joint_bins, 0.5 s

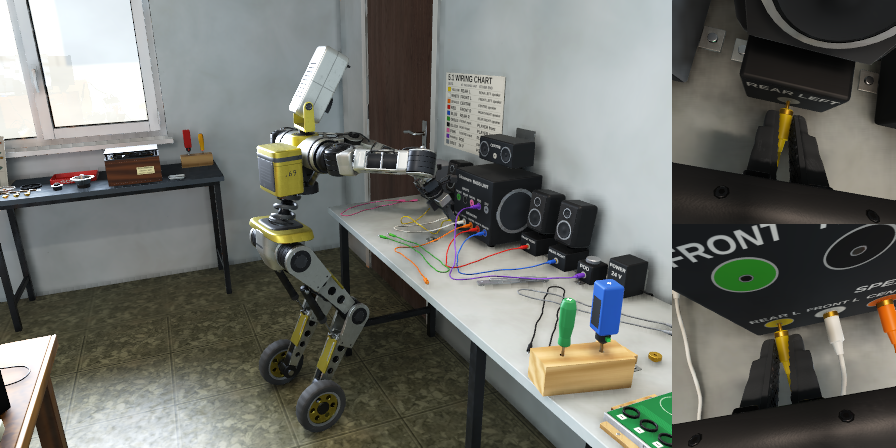R joints 102 67 -123 119 -134 57 81, 478 -317 58, 56 -12 -82, -21 -98 0, 11. L joints 86 -12 -113 45 -108 49 59, 623 -95 34, 55 -12 -82, -21 -98 0, 11. Torso joints 329. Base. Camera -847 -1713 698, 48 82 -33, 86 -52 -4

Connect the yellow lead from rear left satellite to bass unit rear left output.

127 124 129 121 131 125 125 0 124 122 131 110 133 127 114 0 128 128 128 128
